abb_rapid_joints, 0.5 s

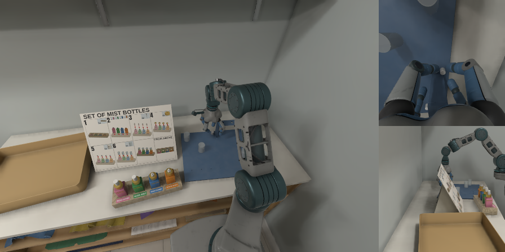R joints 37 -41 32 91 5 53 47, 637 -90 69, 6 -5 -100, 67 -74 8, 35, tips 0 -22 157, 26 0 157, 0 33 157, -70 0 158. Torso joints 541. Base. Camera 20 149 717, 71 -13 -70, -18 -98 0
MoveAbsJ [37.4,-41.5,32.2,90.8,5.4,53.4,47.4], vmax, fine, tool0;
g_MoveTo 35.4;
Set_thumb [0.0,-21.6,157.3];
Set_index [26.4,0.0,157.2];
Set_middle [0.0,32.8,157.3];
Set_ring [-70.3,0.0,157.6];
Set_torso [540.8];
Set_base [0.0,0.0,0.0];

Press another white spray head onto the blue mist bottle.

MoveAbsJ [38.1,-40.6,36.3,92.3,4.8,47.8,47.7], vmax, fine, tool0;
g_MoveTo 35.1;
Set_index [26.5,0.0,157.1];
Set_middle [0.0,33.1,157.5];
Set_ring [-70.7,0.0,157.6];
Set_base [0.2,0.1,0.0];
